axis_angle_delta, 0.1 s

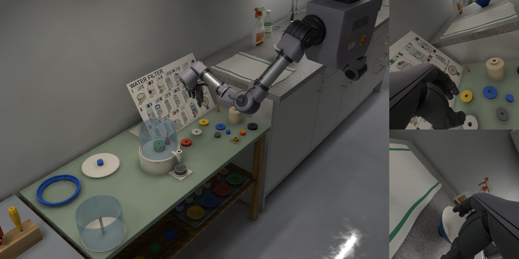R 443 -351 315, 19 -25 -95, 98 7 18, 96, tips 15 -12 123, 26 105 124, 5 106 125, -16 106 122, -40 102 103. L 479 381 205, -13 -10 -99, -70 71 2, 32, tips 15 -23 124, 23 -70 125, 5 -70 126, -11 -40 66, -27 -38 59. Base. Camera -836 1522 1245, 63 -53 -57, -65 -76 -3

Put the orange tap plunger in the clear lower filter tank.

right position: 0.0 0.0 0.0; rotation: 0.95 -0.05 0.31 0.1
left position: 0.3 -6.3 -1.4; rotation: 0.06 -0.21 -0.98 13.6; gripper: 3.2; thumb: 0.0 0.0 0.0; index: -0.1 0.1 0.0; ring: 0.0 0.0 0.0; little: 0.0 0.0 0.0
base: 0.0 0.0 0.0
